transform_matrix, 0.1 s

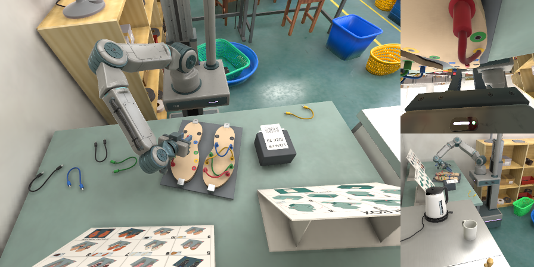R 440 -10 864, -72 38 -58, -46 -89 -1, 26. Camera 884 64 1516, -57 -2 -82, 8 99 -8
matrix: 0.522 -0.462 -0.717 0.440 -0.259 -0.887 0.383 -0.010 -0.813 -0.015 -0.583 0.864; gripper: 0.026

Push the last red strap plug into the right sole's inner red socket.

matrix: 0.520 -0.462 -0.719 0.438 -0.258 -0.887 0.384 -0.010 -0.815 -0.014 -0.580 0.859
